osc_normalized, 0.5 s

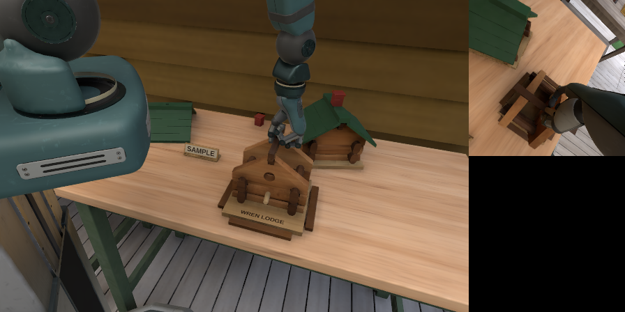R 437 108 1003, -44 42 -80, 58 -55 -60, 0, tips 18 53 118, 22 72 99, 5 41 64. Base. Camera 132 -428 1375, 30 76 -57, 93 -35 2

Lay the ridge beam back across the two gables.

[0.003, -0.002, -0.071, 0.000, 0.000, 0.000, 1.00, 0.000, 0.000, 0.000, 0.000, 0.000, 0.000, 0.000, 0.000, 0.000, 0.000, 0.000, 0.000]
